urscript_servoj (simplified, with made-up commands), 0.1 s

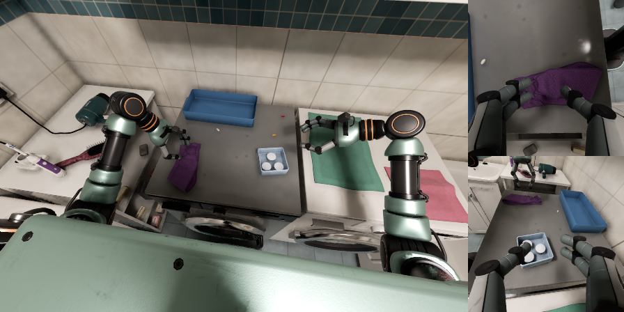R joints 19 28 103 84 -92 22, 517 -172 1034, 17 83 -53, 98 -8 19, 46, tips 0 -32 145, 12 30 147, -12 30 147. L joints 13 29 114 56 -111 14, 458 261 951, 8 -36 -93, -98 14 -14, 44, tips 0 31 145, 12 -31 147, -12 -30 147. Torso joints 735. Base. Head 9 57. Camera 123 10 1482, 53 8 -84, 15 -99 0
right: servoj([0.3242, 0.4800, 1.8015, 1.4630, -1.6030, 0.3757])
right: rq_move(163)
right: set_thumb([0.000, -0.032, 0.145])
right: set_index([0.012, 0.030, 0.147])
right: set_middle([-0.012, 0.030, 0.147])
left: servoj([0.2245, 0.5124, 1.9840, 0.9746, -1.9444, 0.2408])
left: rq_move(165)
left: set_thumb([0.000, 0.031, 0.145])
left: set_index([0.012, -0.031, 0.147])
left: set_middle([-0.012, -0.030, 0.147])
set_torso([0.735])
set_base([0.000, 0.000, 0.0000])
set_head([0.1492, 1.0005])

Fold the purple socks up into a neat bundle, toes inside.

right: servoj([0.3250, 0.4793, 1.7996, 1.4618, -1.6037, 0.3751])
right: rq_move(162)
right: set_index([0.012, 0.031, 0.147])
right: set_middle([-0.012, 0.031, 0.147])
left: servoj([0.1213, 0.6387, 2.1188, 1.1360, -1.9346, 0.2227])
left: rq_move(166)
left: set_thumb([0.000, 0.032, 0.146])
left: set_index([0.012, -0.030, 0.147])
set_base([0.000, 0.000, -0.0001])
set_head([0.1472, 1.0000])
